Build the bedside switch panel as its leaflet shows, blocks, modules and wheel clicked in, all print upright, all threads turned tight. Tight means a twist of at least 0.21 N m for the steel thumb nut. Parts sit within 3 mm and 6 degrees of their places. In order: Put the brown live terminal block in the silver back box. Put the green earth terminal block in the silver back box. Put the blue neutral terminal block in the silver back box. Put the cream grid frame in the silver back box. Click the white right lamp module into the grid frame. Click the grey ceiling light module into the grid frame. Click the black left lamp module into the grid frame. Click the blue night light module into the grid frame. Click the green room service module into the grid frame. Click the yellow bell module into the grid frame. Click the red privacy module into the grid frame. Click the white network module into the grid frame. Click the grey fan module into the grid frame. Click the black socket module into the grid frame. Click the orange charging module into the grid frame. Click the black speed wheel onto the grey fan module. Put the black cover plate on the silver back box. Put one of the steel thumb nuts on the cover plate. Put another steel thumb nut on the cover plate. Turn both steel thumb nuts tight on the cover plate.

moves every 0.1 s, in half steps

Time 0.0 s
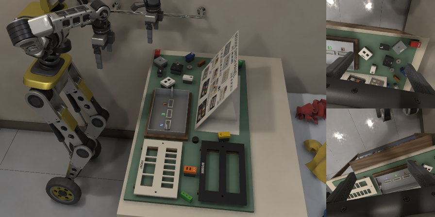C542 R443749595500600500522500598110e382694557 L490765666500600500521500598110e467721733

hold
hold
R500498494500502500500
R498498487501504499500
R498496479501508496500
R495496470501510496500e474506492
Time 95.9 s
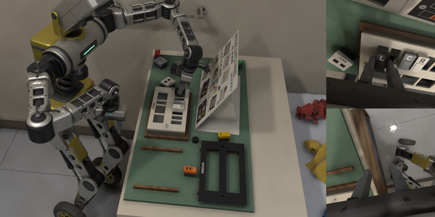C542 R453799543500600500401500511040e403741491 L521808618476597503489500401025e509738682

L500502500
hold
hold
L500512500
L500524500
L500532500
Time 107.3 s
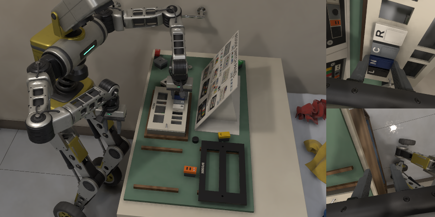C542 R453799543500600500401500511040e403742491 L521812611504597524401501511047e511740667

L499496501
hold
L499496501
hold
R500500500
hold
L500500503
L500502503500502500510
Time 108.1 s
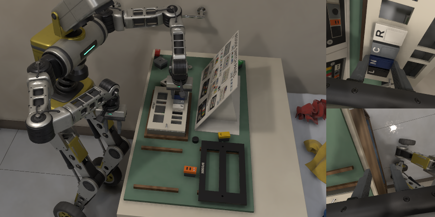C542 R453799543500600500401500511040e403741491 L520812611503597524401501511047e511740667

hold
hold
hold
hold
hold
L501476499e499482501
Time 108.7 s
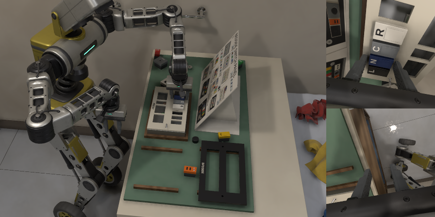C542 R453799543500600500401500511040e403741491 L520812611503597524401501511057e511740667

L500450497e497470503
L499438499e496468507
L499442501
L500464500
hold
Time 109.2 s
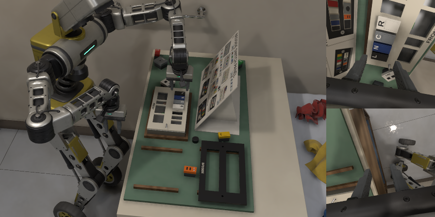C542 R453799543500600500401500511040e403741491 L520799611504597524401501512057e510733668

hold
hold
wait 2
B500500493
B500500480
B500500465
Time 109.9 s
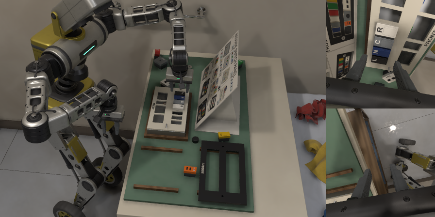C542 R450799541500600500401500515040e400741491 L520799606504597524401501516057e512733665

R499500499 B500500452
R499500499 L500500497 B500500441
B500500434
B500500430
B500500429
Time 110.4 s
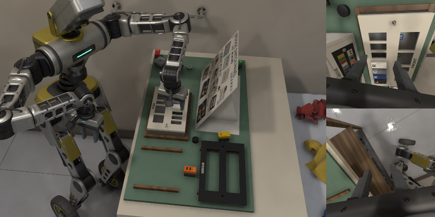C542 R432799533500600500407500536040e370741495 L514799581509597523407501536057e519733639

B500500431
B500500436
B500500444
B500500454
B500500467
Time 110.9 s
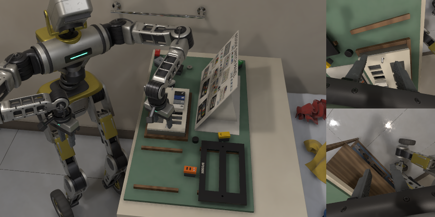C542 R411799528500600500418500557040e342741505 L502799556515597520418501557057e520733611

L501500501 B500500481
hold
R501500501 L503500503
L501500501
hold
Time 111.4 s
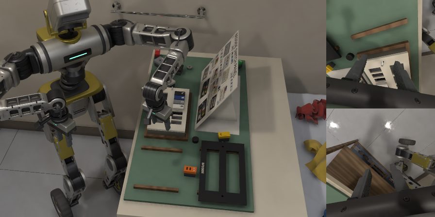C542 R408799528500600500420500559040e339741507 L501799553515597519420501560057e520733607

hold
L510500527499498499503
L522500558497494497500
L534498586494490497500
L541498604491488497500
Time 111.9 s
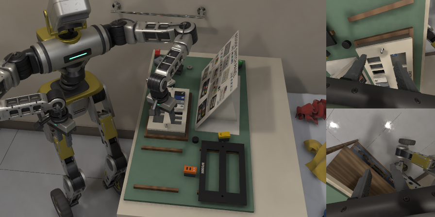C542 R408799528500600500420500559040e339741507 L505799564516597518417504556060e525733619

L544500613490484496500
L544500615490480496500
L544498615489478494500
L545498614487478493500
L547498615487474493500
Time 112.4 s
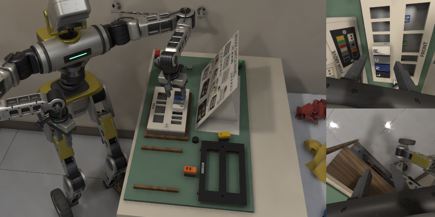C542 R408799528500600500420500559040e339741507 L518798599519598508408515537060e526739660

L547498615486472495500
L545500614484472496500
L544500615482470496500e391570629
L545498617482468496500
L545498614482468496500
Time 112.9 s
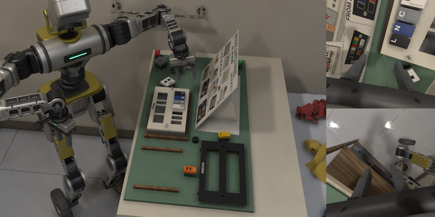C542 R408799528500600500420500559040e339741507 L530798631522597497403522506060e499756698

L547498615482468496500e383552559
L547498615480468497500e393546541
L545500614480470500500e413532526
L545500614480470500500e434524514
L547498615480470500500e453522505
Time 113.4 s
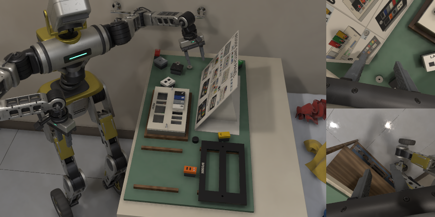C542 R408799528500600500420500559040e339741507 L543797663526595485406521473060e472767708

L549496613480470500500e475516500
L559498605482472502500e499506499
L575498595482474502500e528498494
L593498574482474502500e561488487
L610498551483476503500e586478478
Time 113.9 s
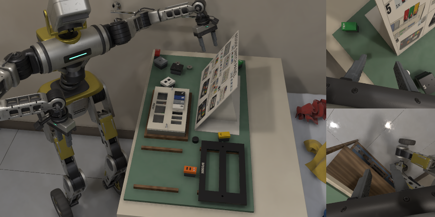C542 R408799528500600500420500559040e339741507 L563797689529592473416511447060e475769707

L619498518486480503500e603470466
L623500491489482503500e608466452
L617510477490484502500
L606522472490486502500
L582534476493490501500
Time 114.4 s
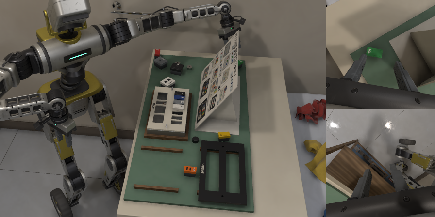C542 R408799528500600500420500559040e339741507 L593801687530589467425501434060e503759694

L555546484497492500500
L530542493
L513526498
L504510499
L501502499500500500500
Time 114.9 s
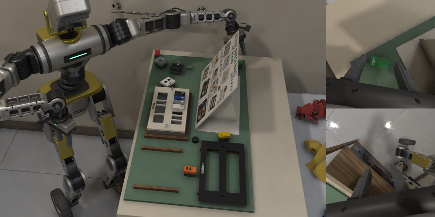C542 R408799528500600500420500559040e339741507 L598808686531589467427501432060e511756687

L501500499
hold
hold
L499510499
L499526499
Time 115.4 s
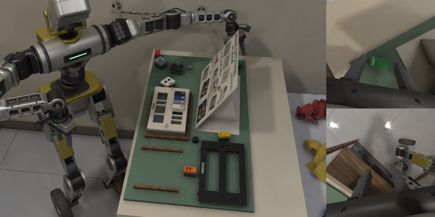C542 R408799528500600500420500559040e339741507 L598809686531589467427501432060e511756687

L500532500
L501530501
L500524500
L500520500
L500512500
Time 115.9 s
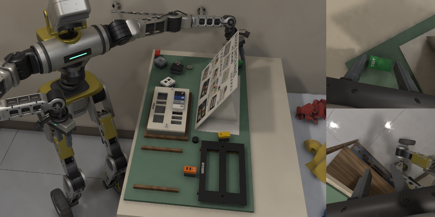C542 R408799528500600500420500559040e339741507 L598817686531589467427500432060e512758685

L500504500
hold
L499500501501500501460
L500500500501500501460
L500500500500500500460
L500500500499500499490
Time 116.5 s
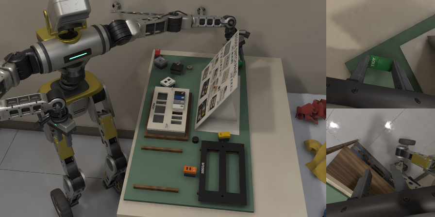C542 R408799528500600500420500559040e339741507 L598817686531589467427500432047e512758685

L500500500500500500490
L500500500500500500490
hold
hold
hold
hold
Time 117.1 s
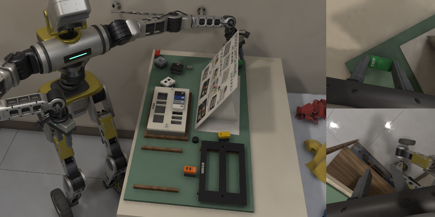C542 R408799528500600500420500559040e339741507 L598817686531589467427500432047e512758685

L500472500
L497444500
L490426499500502503500e486490517
L483420503500504503500
L468420505500506500500
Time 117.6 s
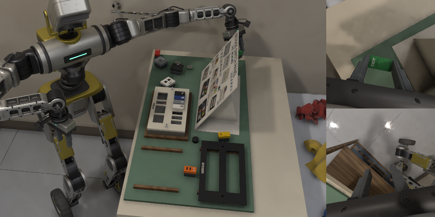C542 R408799528500600500420500559040e339742507 L595800686530589466425500434047e509756689

L436426511500510500500
L405440520501514501500
L387466521501516501500e413540555
L381488510501518501500e410544546
L381500484500520503500e413544535
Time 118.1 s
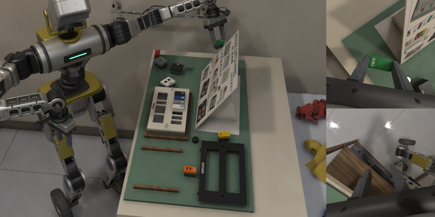C542 R408799528500600500420500559040e339741507 L568789690525590465417502444047e489764703

L386502456500522503500e420540525
L403502425500522503500e432518521
L421504401500524503500e454500516
L436504388499526504500e482502504
L449504380497526503500e504508496
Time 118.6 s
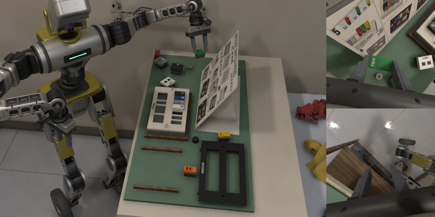C542 R408799528500600500420500559040e339741507 L546789670517591463408501461047e474768708

L456502376496526501500e518506493
L456502376496526501500e534498488
L458502377499526501500e541496487
L459500376497524500500e551492482
L459500376496522501500e558488478
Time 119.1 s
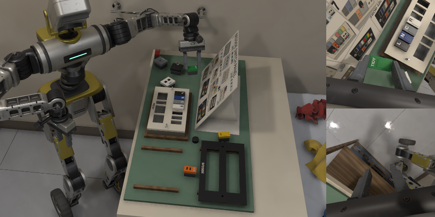C542 R408799528500600500420500559040e339741507 L535790637508591460401501483047e483767705

L458500377496522501500e566478472
L459500379496522501500e575472464
L459500379496520501500
L459502379494518500500
L459508379494516500500
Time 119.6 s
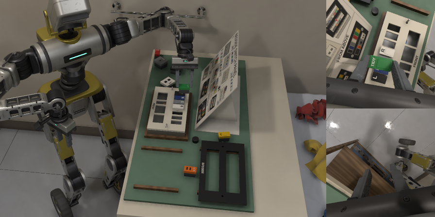C542 R408799528500600500420500559040e339741507 L525790604500590457400501502047e503757694

L460518383496514501500
L466530397497512500500
L475542428497508500500
L487544459
L494532483499502501500
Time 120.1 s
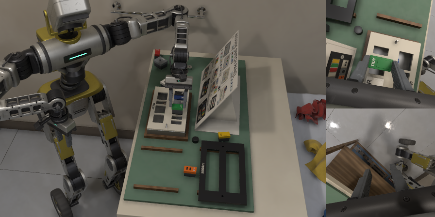C542 R408799528500600500420500559040e339741507 L517800580496589455401501511047e519745677

L499518496
hold
hold
hold
L501510499499498501500
L501518499
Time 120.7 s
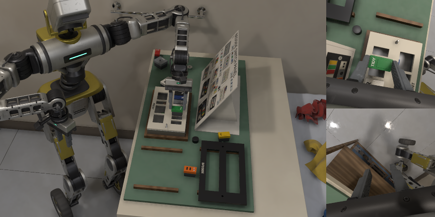C542 R408799528500600500420500559040e339741507 L517801580495589455401500511047e519745677

L500520500
L499516499
L500514500
L500512500
L500510500
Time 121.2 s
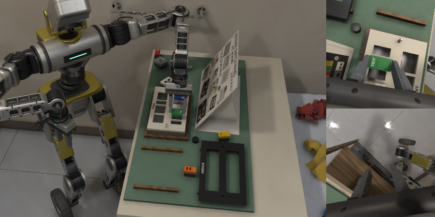C542 R408799528500600500420500559040e339741507 L517806580495589455401500511047e519745676

L500508500
hold
L500502500
hold
hold
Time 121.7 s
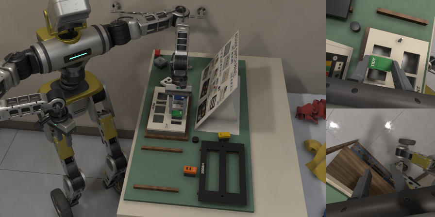C542 R408799528500600500420500559040e339741507 L517808580495589455401500511047e520745676

L500512500
L500526500
L500534500
L500536500
L500542503
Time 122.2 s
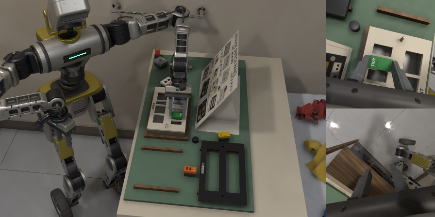C542 R408799528500600500420500559040e339741507 L517810580496588453401501511047e520745675

L500548503
L500538503
L500536503
L500524503
L500512503
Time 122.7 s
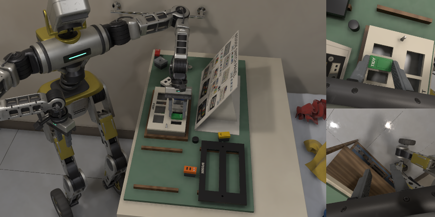C542 R408799528500600500420500559040e339742507 L517812580496588453401501511047e520746675

L500504503
L500498503
L500496503
hold
hold
L500500500
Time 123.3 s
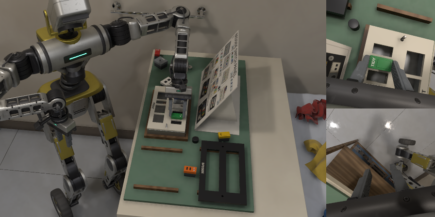C542 R408799528500600500420500559040e339741507 L517812580495589454401500511047e520746675

L500502500500500500510
hold
L500502500
hold
hold
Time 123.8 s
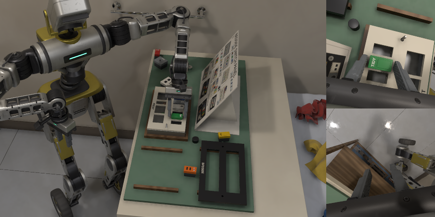C542 R408799528500600500420500559040e339741507 L517812580495589454401500511057e520746675

hold
L500474500
L500448500
L499436501
L499440501
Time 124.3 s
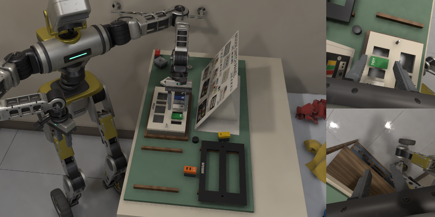C542 R408799528500600500420500559040e339741507 L517801580495589454401500511057e519746677

L500464500
hold
hold
hold
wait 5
B500500497
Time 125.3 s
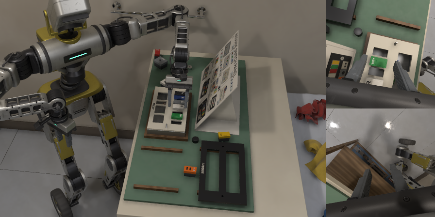C542 R408799528500600500420500559040e339741507 L517798580495589454401500511057e519745677

B500500489
B500500476
L500500497 B500500464
L499500496 B500500453
R497500500 B500500444
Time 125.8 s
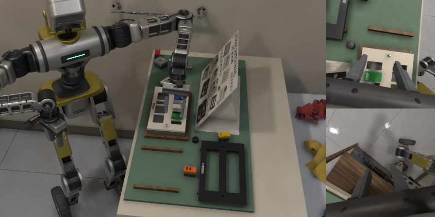C542 R398799528500600500426500568040e327741514 L512798567490589455402500521057e524745664

B500500436
B500500430
B500500426
L499500499 B500500425
B500500427
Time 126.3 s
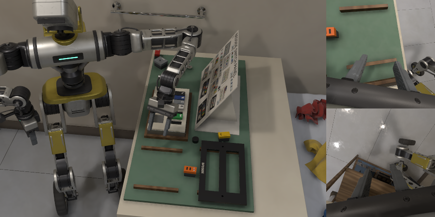C542 R373799532500600500447500585040e301741538 L494798539479589459412500547057e532745629

L500500500 B500500430
B500500435
L501500501 B500500442
B500500451
B500500461
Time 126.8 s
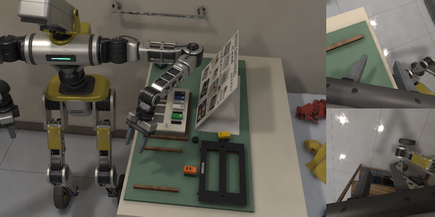C542 R353799541500600500469500595040e285741564 L472798520470589466425500566057e530745597

R501500499 B500500473
L501500501 B500500485
B503500495
L503500500 B512500500
B525500501
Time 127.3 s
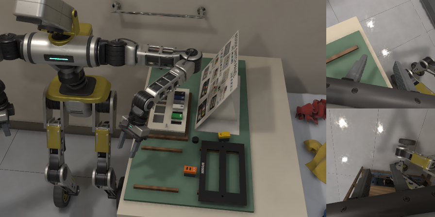C542 R349799543500600500474500597040e282741569 L467798515468589467429500570057e529745589

R501502496 B539500500
B550500500
B556500500
B558500500
B557500500
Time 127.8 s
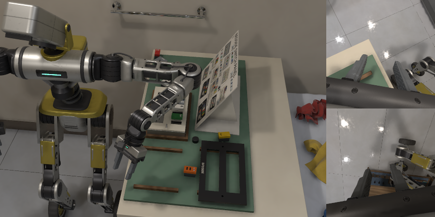C542 R347799514500600500474500597040e280741541 L465798487468589467429500570057e527745562

B553500500
B544500500
B533500500
B519500500
B506500501
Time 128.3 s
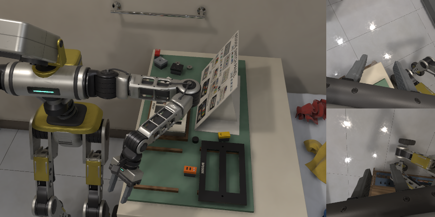C542 R345799493500600500474500597040e278741519 L463798465468589467429500570057e525745540

B499500506
B499500515
L500500500 B500500525
B500500533
L501500501 B500500542
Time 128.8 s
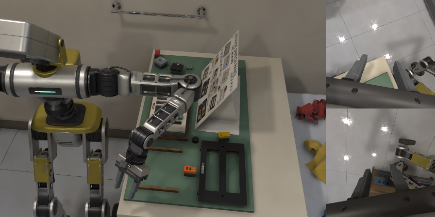C542 R349799490500600500469500595040e282741511 L468798469470589466425500566057e526745549

B501500550
R501500499 B501500557
L501500501 B500500562
B500500568
B500500572
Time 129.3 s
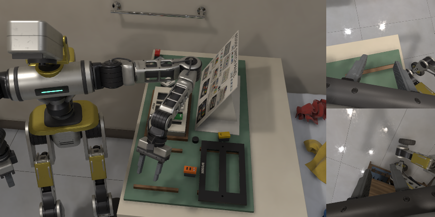C542 R370799481500600500447500585040e298741487 L490798490479589459411500546057e527745580

B500500576
B500500578
B500500579
B500500579
B500500578
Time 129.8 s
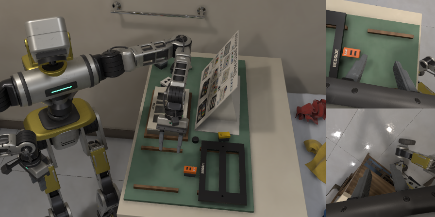C542 R397799477500600500424500565040e327741461 L510798521492589455402500518057e518745618

B500500576
B500500573
B500500568
B500500563
B500500557
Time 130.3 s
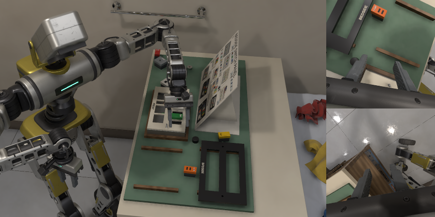C542 R420799480500600500410500544040e359741446 L518798551504589454400500493057e500745649

B500500550
B500500542
B500500533
L500500497 B500500524
B500500516
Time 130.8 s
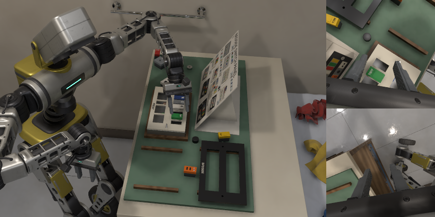C542 R435799485500600500404500528040e378741442 L519798572511589455403500475057e487745664

R499500499
hold
hold
hold
hold
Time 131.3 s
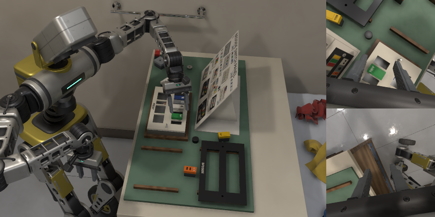C542 R436799485500600500404500527040e379741442 L519798573512589456403500474057e486745665

L512504476504500501503
L526508450510502501500
L540512427521504501500
L553514415531506502500
L565516413540508505500e583456338
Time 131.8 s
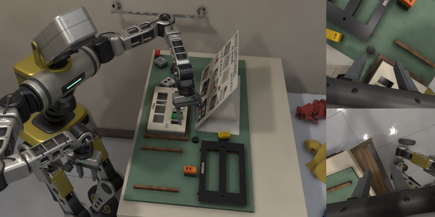C542 R436799486500600500404500527040e379741442 L530801556508596473402502478060e503738644

L575516426544508507500e560464330
L583510455542508505500
L588506485540508505500
L589504512535508507500
L588504536531508505500
